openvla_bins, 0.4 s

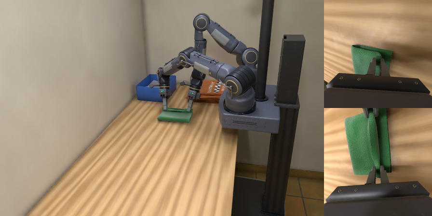R 169 9 1811, -25 96 13, 29 -5 96, 11. L 23 -1 1850, 4 100 4, 28 -5 96, 12. Base. Camera 809, -5 -91 -41

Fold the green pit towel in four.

131 131 137 121 126 130 15 131 130 137 122 127 130 14 128 128 128
